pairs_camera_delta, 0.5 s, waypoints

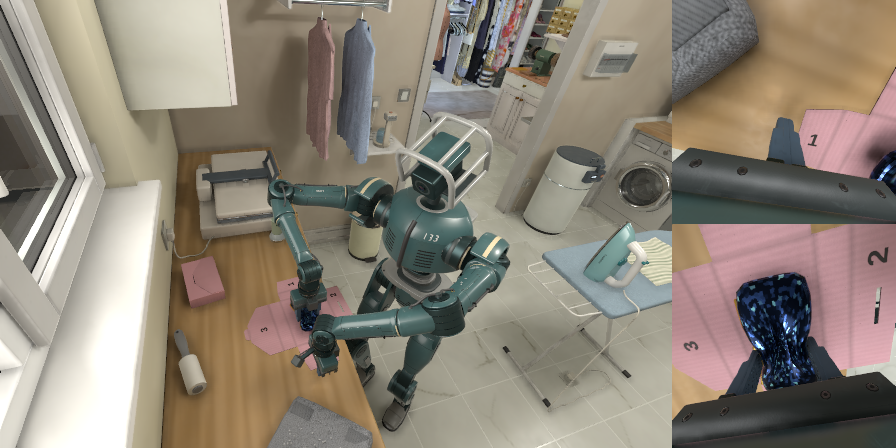R -96 307 1182, -8 78 62, 91 -19 36, 57. L -45 437 1037, -8 78 62, -39 -59 70, 0. Base. Camera 1920, 7 -78 -62

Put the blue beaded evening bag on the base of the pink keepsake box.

R: position x=-3 y=+9 z=+13 rotation rx=-0.2 ry=-0.9 rz=-0.6 grip=-1 | L: position x=+0 y=-1 z=+0 grip=+1 | base forward=+0 left=+0 turn_left=+0.0
